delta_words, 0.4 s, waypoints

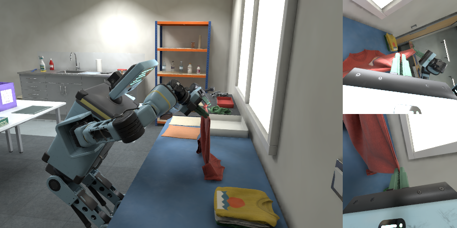R 169 330 1172, 78 61 13, 62 -77 -11, 3. L 219 338 1445, 26 22 -94, -53 -78 -33, 4. Base. Camera 662, 0 27 96, 100 -2 0

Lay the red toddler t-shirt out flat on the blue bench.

R left 108 down 120 away 19 tipaway 2 tipleft 15 open 3 L left 109 down 117 away 18 tipaway 10 cw 8 tipleft 2 open 2 B500500500
